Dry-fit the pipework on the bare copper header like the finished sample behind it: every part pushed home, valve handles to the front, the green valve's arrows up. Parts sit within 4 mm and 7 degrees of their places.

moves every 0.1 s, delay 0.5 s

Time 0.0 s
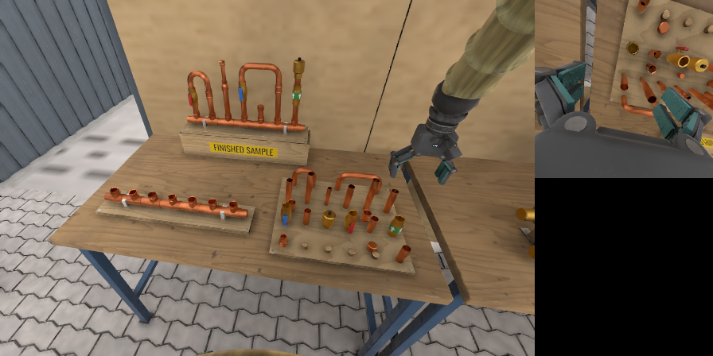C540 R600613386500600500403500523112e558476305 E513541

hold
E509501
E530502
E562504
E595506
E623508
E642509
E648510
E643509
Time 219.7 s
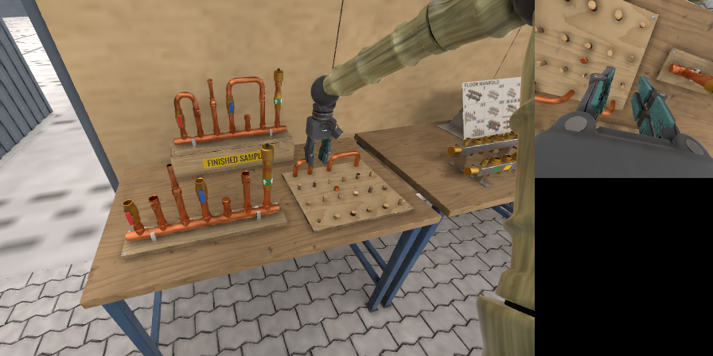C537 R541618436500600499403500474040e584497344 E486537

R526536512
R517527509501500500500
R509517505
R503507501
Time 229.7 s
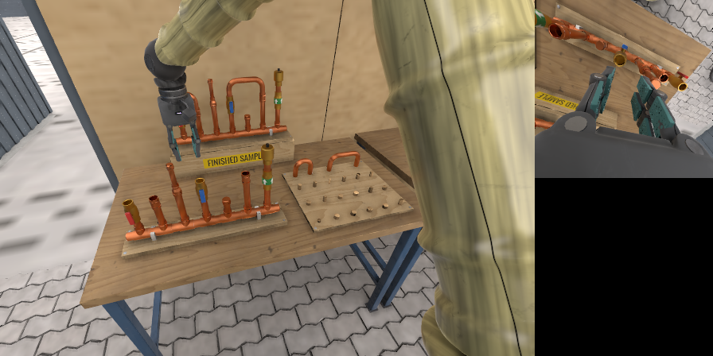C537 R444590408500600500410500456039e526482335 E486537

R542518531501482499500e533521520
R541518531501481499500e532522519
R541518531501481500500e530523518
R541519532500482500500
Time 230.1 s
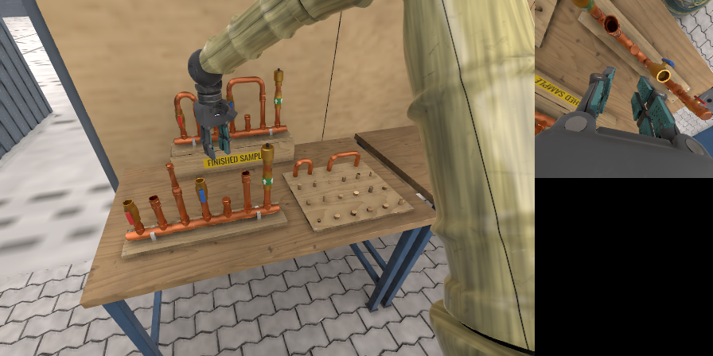C537 R460597420500600500424499435039e538488343 E486537

R542519532500482500500
R541520531501481500500
R541520531501481500500
R541519531501482500500e525528513
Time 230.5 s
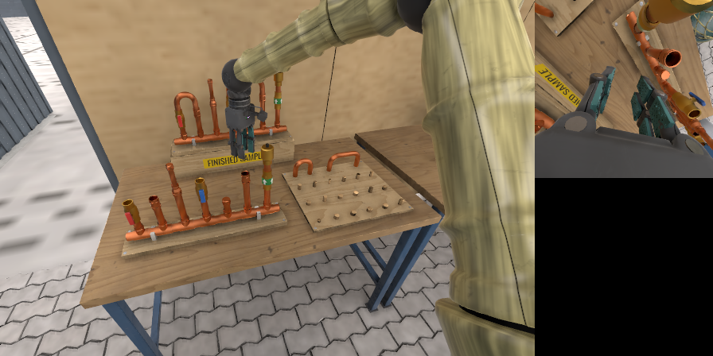C537 R478605433500600500446500416039e551498352 E486537

R541520531500482500500e523530513
R541520531500481500500e519529512
R540520531501481499500e517529511
R540519531501482499500
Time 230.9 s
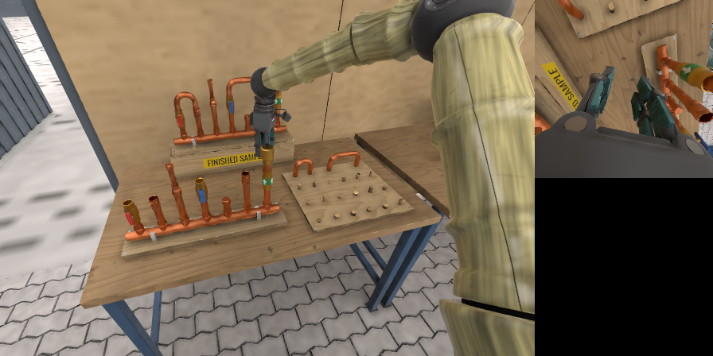C537 R497614447500600500471500404039e563508358 E486537

R540519530501483500500
R537520529501484500500
R531520524501488500500
R520516516501494500500
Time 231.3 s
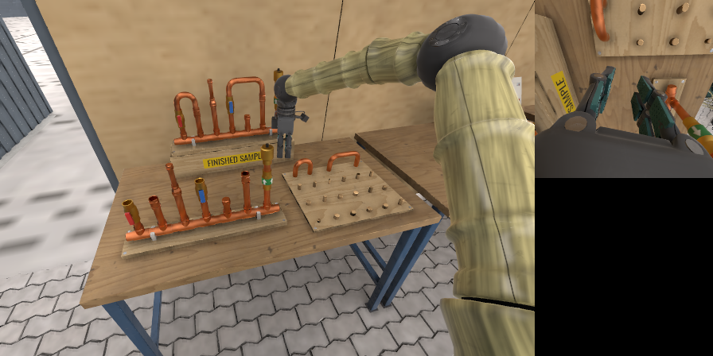C537 R515623460500600499499499400039e573521364 E486537

R511511508501498500500
R503504503
hold
hold
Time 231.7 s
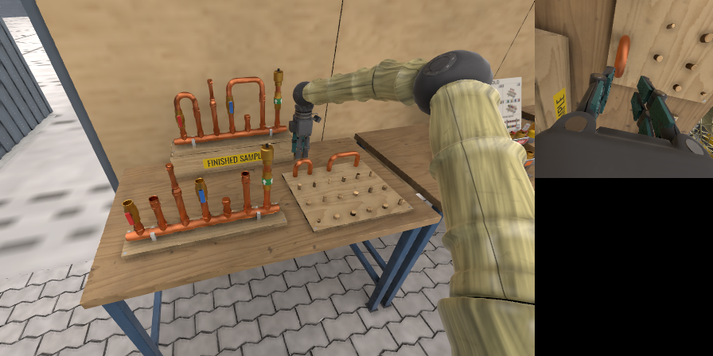C537 R532632473500600499523500403039e578534368 E486537

hold
hold
hold
R499499499
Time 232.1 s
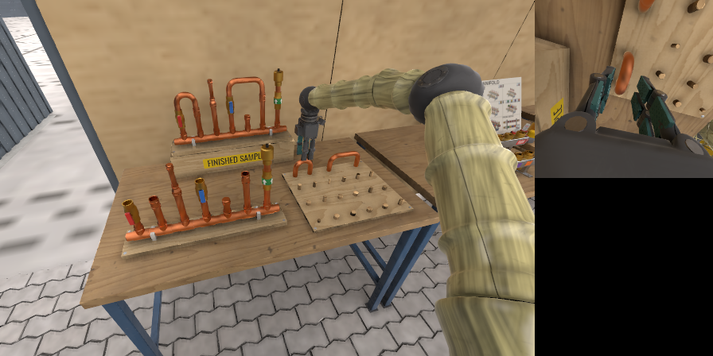C537 R536636476500600500526500404039e579540370 E486537

hold
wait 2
R499507500
R499514500
R499519500
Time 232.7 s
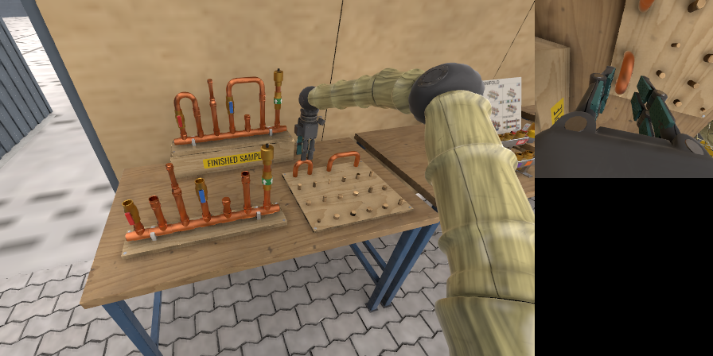C537 R536636476500600500526500403039e579540370 E486537

R499519500e500512504
R499515500
R500509500
R500503500
hold
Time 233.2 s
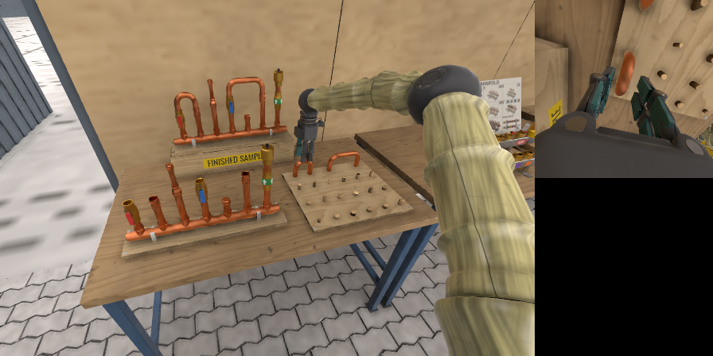C537 R536639476500600500526500403039e578541371 E486537

R500499499500500500461
hold
hold
hold
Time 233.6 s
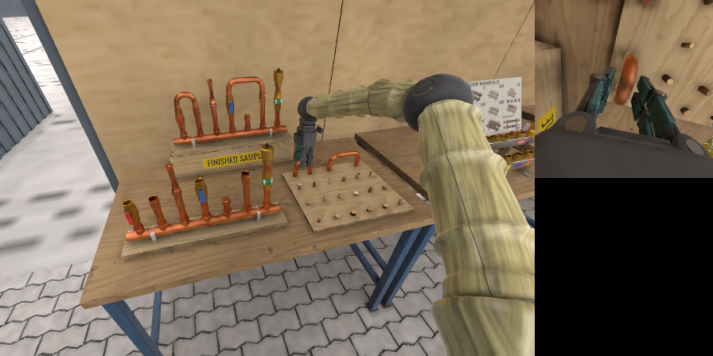C537 R536645476500600500526500403039e578545372 E486537

hold
hold
R499493500
R499485500
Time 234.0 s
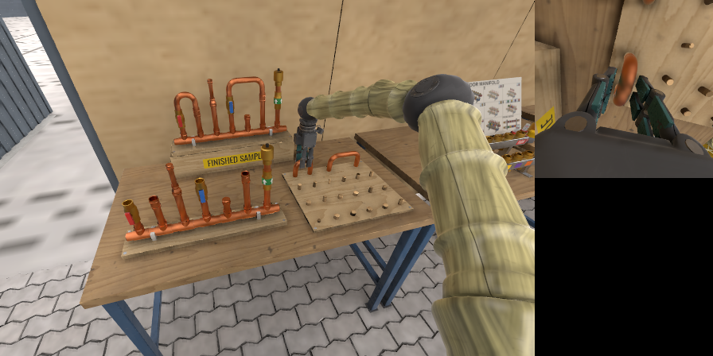C537 R536645476500600500526500403025e578545372 E486537

R499476500
R498471498
R494468495
R486469491
R473475484e496481494
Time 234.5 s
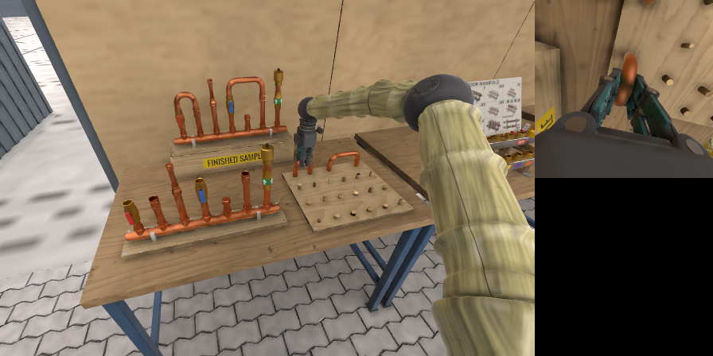C537 R536644476500600500526500403021e578543371 E486537

R461482477e492481495
R455486473e488481496
R453487472e486481495
R453488472e484482496
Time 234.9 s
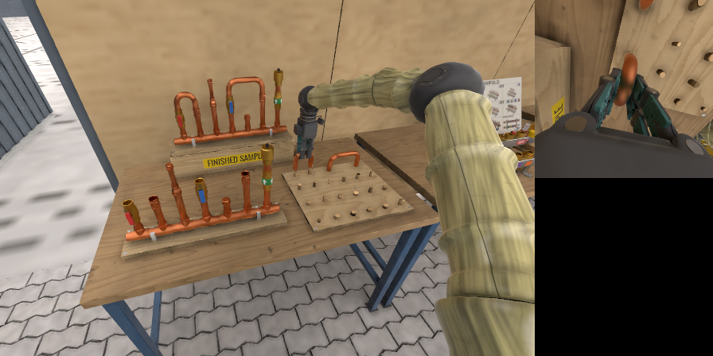C537 R535633476500600500526500403021e579538369 E486537

R453488472e482483496
R453488472e481483496
R453488471e479484496
R453487472e478485496
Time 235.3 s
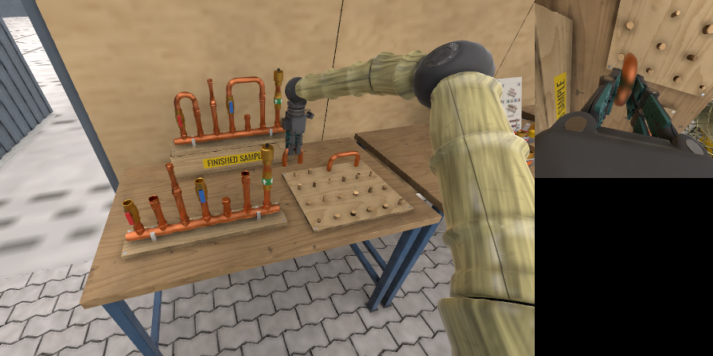C537 R520625467500600500526500403021e576529367 E486537

R453488472e477487496
R453488472e476487496
R454488472e474487495
R453488472e473488495
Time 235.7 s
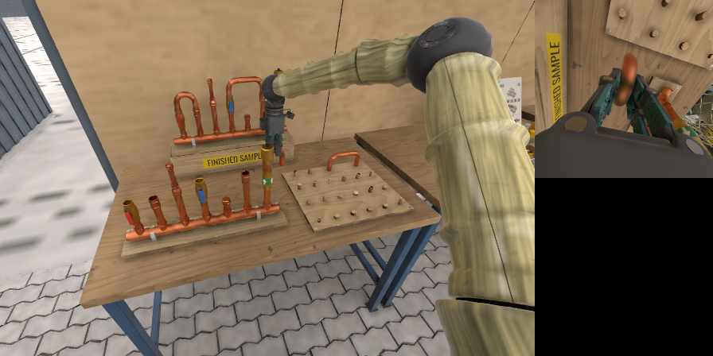C537 R500620456500600500526500403021e568521365 E486537

R453488472e472489495
R453488472e471489494
R454488472e471491494
R453488472e470492493
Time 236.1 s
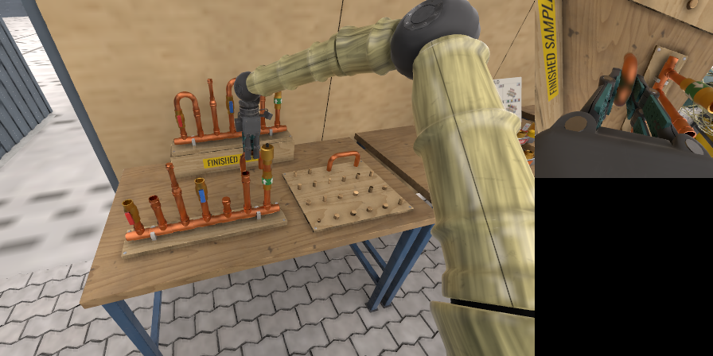C537 R480615444500600501526501403021e558515363 E486537

R454488472e469493493
R454488472e468493492
R453487472500500500500e468494492
R453488472
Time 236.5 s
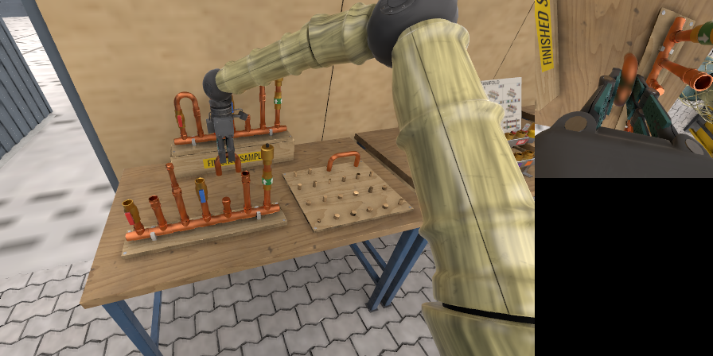C537 R459610432500600500526500403021e546510360 E486537

R453489472
R454489472
R454489473
R456490473e468501490
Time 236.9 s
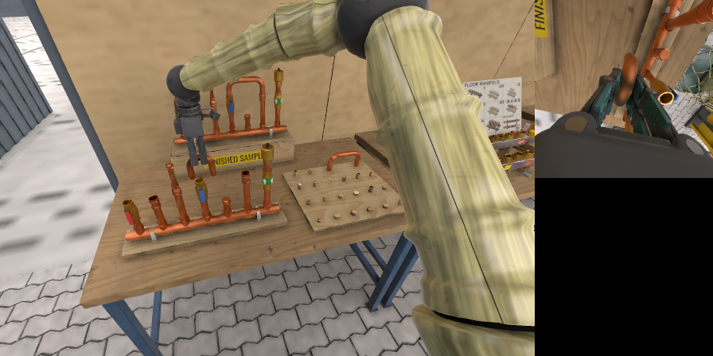C537 R439605420500600500526500403021e533506357 E486537

R460492476e471503492
R470498482
R481502489
R492503495
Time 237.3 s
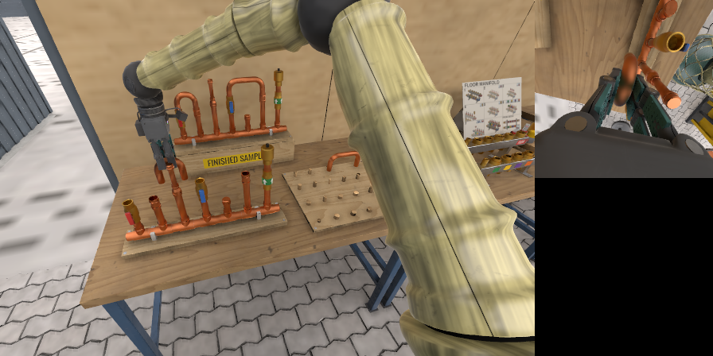C537 R416600407500600500526500403021e514504351 E486537

hold
hold
hold
hold
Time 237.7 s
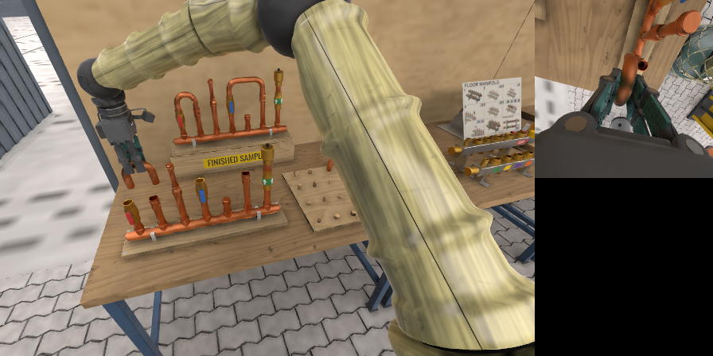C537 R402597399500600500526500404021e505505348 E486537

hold
hold
hold
hold
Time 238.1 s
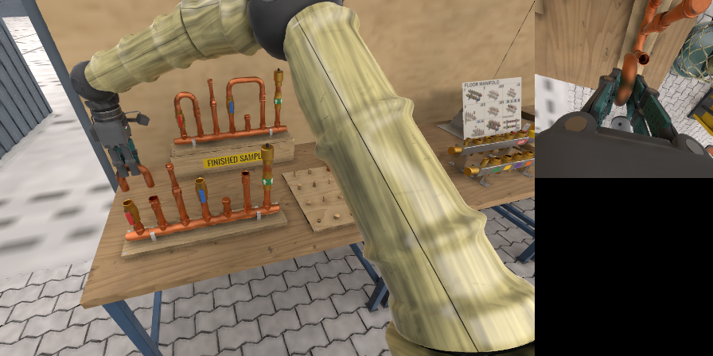C537 R400598398500600500526500403021e504505348 E486537

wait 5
R503501494
R505502488
R506503484
R506504483
R505506487
R503506492
R502507496
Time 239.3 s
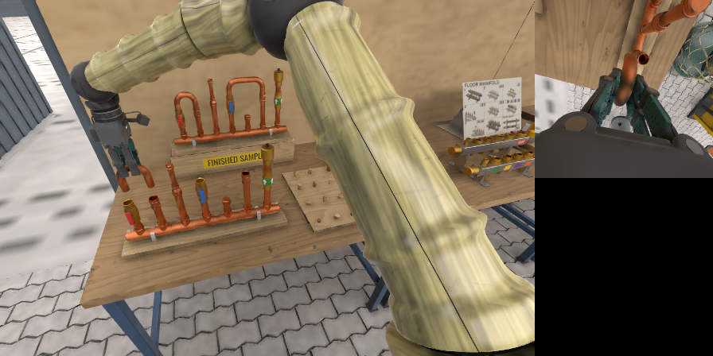C537 R400598397500600500526500403021e504504348 E486537

R501508499
R500509500
R499510500500501500500
R499512500
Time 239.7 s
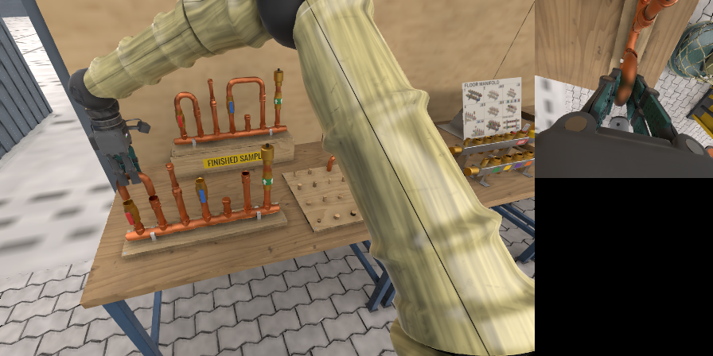C537 R402601390500600501526501404021e507501346 E486537

R500511499
R500507499
hold
R500504500
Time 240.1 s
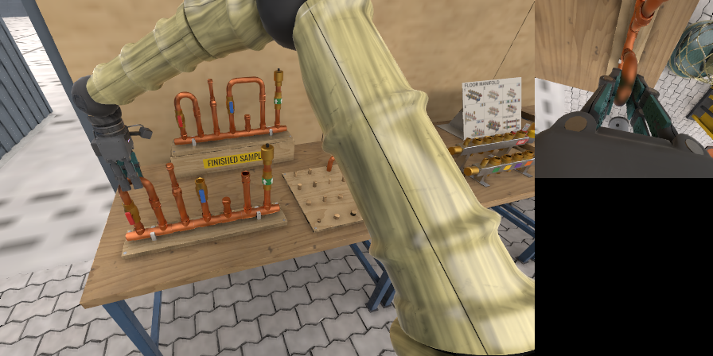C537 R403605389500600500526500403021e506502347 E486537

hold
R500500500
hold
hold
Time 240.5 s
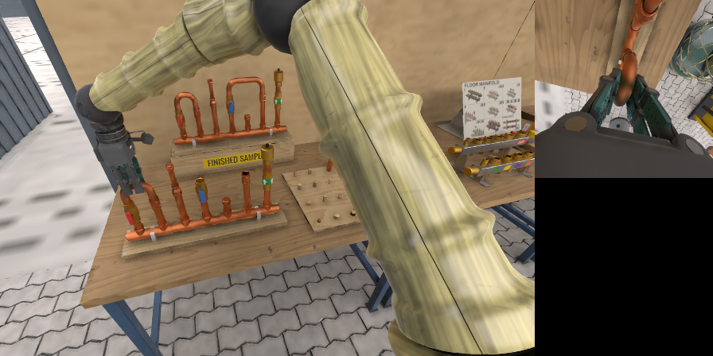C537 R403608389500600501525501403021e505503347 E486537

hold
hold
hold
hold
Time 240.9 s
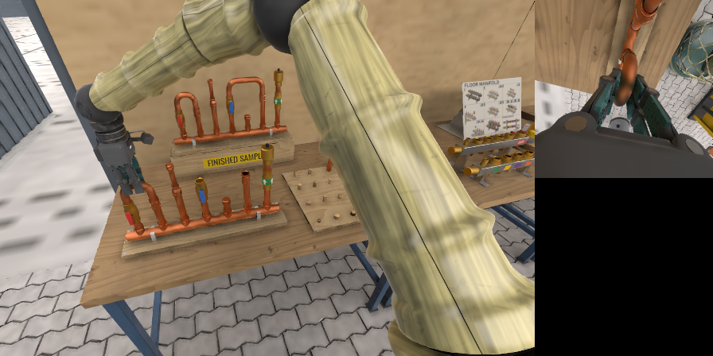C537 R403607389500600500525500403021e505503347 E486537

hold
R500499500500500500514
R500500500
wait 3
R500498500
R500496500
R500492499
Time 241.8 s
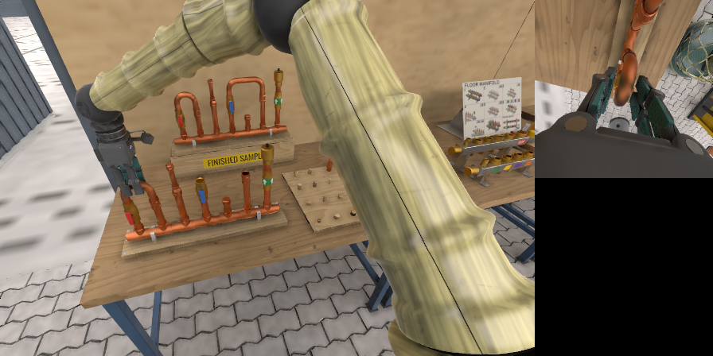C537 R403608389500600500525500403036e505503347 E486537

R500486499
R502479501
R505473503500500500504
R515471509
R528472515
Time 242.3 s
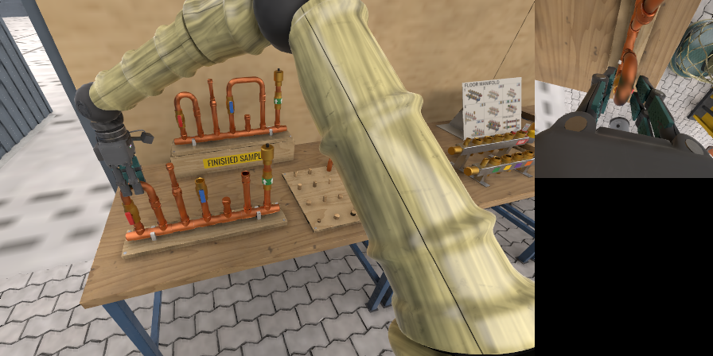C537 R403607389500600500525500403035e505503347 E486537

R539478521e534491505
R544483525e538494507
R546490526e538497507
R547496526e537499507
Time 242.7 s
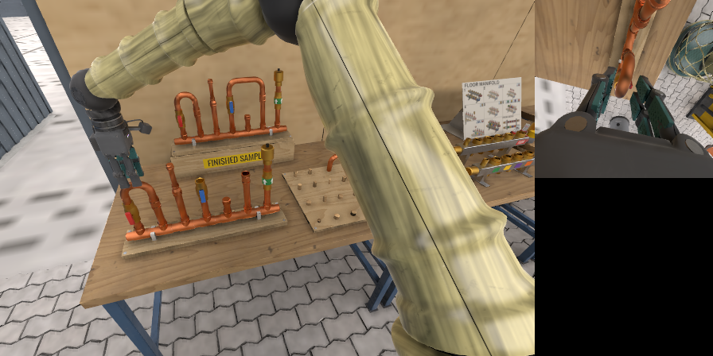C537 R404597390500600500525500403035e510498344 E486537

R547502526
R548506527
R547510526
R546512526e532508509
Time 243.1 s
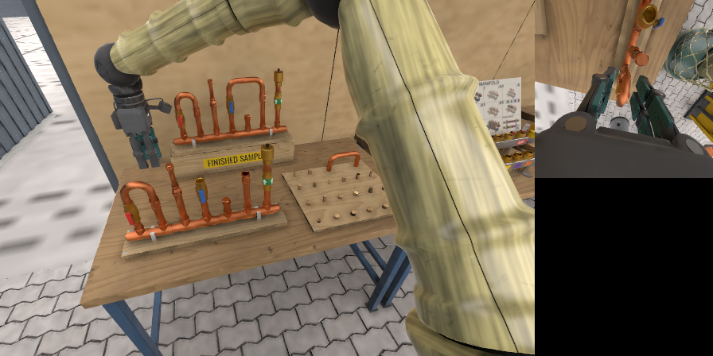C537 R421588400499600500525501403040e525495346 E486537

R545513526e532510509
R546514526e530510508
R546514526e529510507
R545513525e528510506
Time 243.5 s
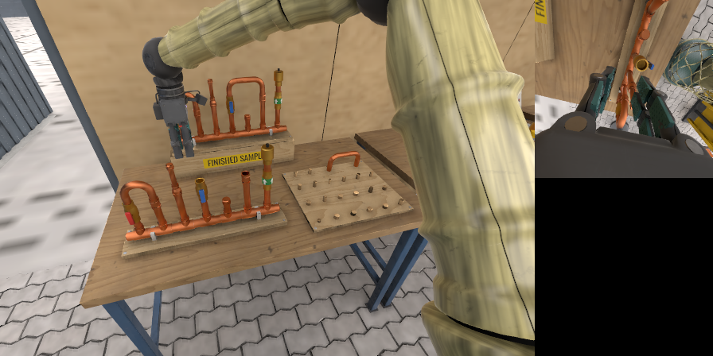C537 R439589409499600500525500403039e537495349 E486537

R545513525e528511506
R546514526
R546515526
R545514526
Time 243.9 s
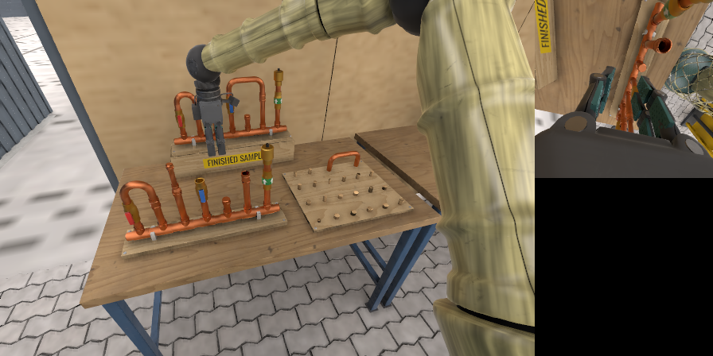C537 R459595420499600500525500403039e551498352 E486537

R545513526e525515505
R546513526e525516505
R546514525e523516505
R546514526e521516504
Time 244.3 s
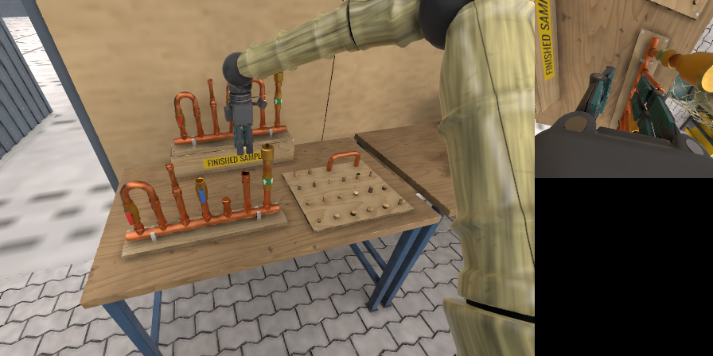C537 R480601432500600500525500403039e564504355 E486537

R545513526e520516504
R545514525e518517504
R545514525e517517504
R546514526e516519505
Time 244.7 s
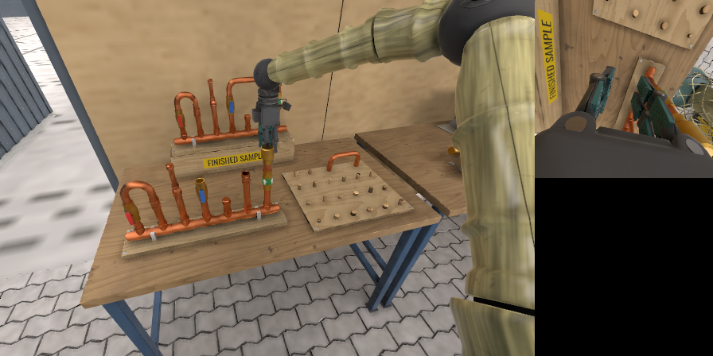C537 R500607443500600500525500403039e575510357 E486537

R545513526501499500500
R545514526
R545514525
R545513526
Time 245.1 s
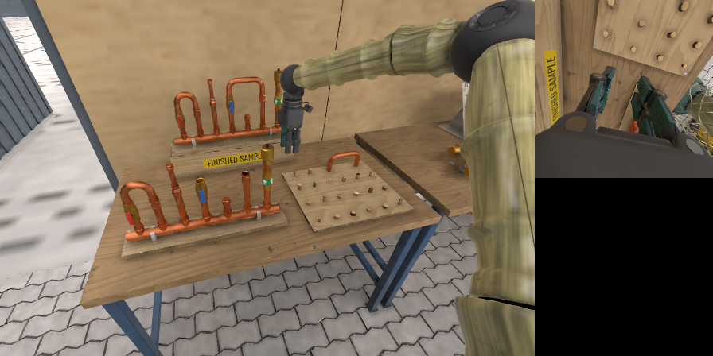C537 R520613454500600500525500403039e583517359 E486537

R545513526e507525509
R545514526e506527509
R546514525e504527509
R546514526
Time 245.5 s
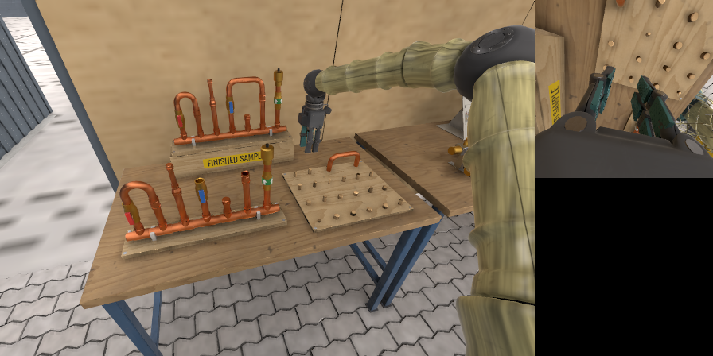C537 R540619465499600500526500404039e590526361 E486537

R543514524
R539515523
R530514518
R519512512
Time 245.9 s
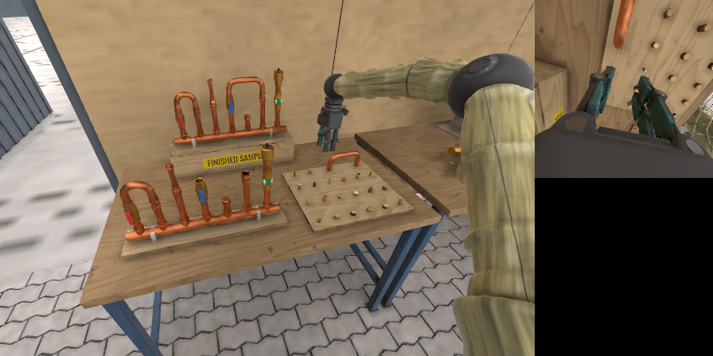C537 R560625476499600500526500404039e593536364 E486537

R509507506
hold
hold
hold
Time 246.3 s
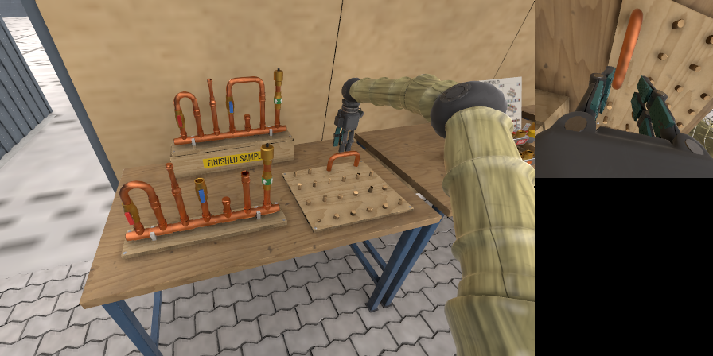C537 R581633487499600500526500404039e590552370 E486537

hold
hold
hold
hold
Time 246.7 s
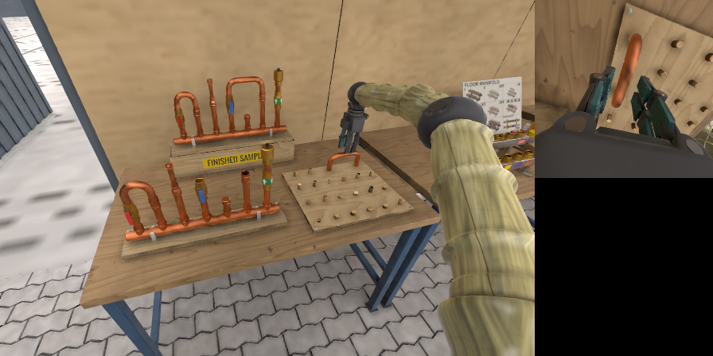C537 R585636489499600500526500404039e589555371 E486537

R498499499
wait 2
R500500500
R500506500
R500513500
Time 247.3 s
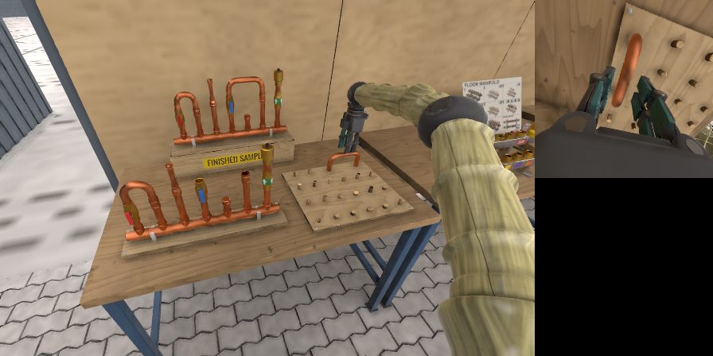C537 R585635489500600500526500404039e589555371 E486537

R500518500
R500519500
R499514499
R499509499
hold
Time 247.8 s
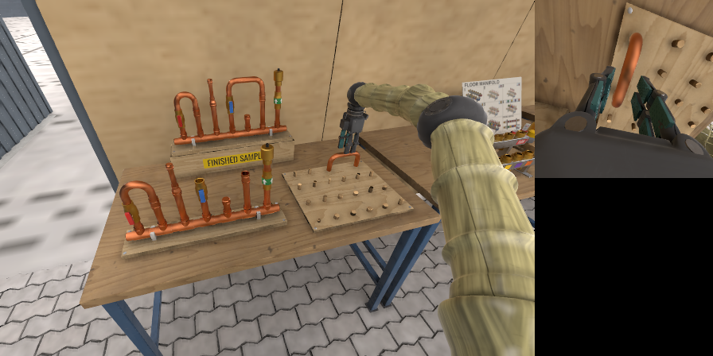C537 R584636489500600500526501404039e589555371 E486537

hold
R499499500500500500461
hold
hold
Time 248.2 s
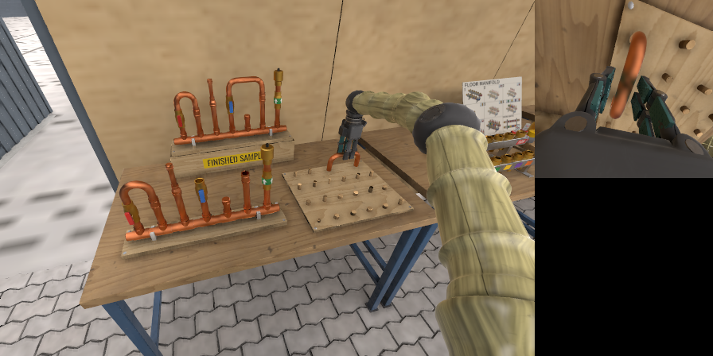C537 R585644489500600500526500404039e589559372 E486537

hold
hold
hold
R500492499
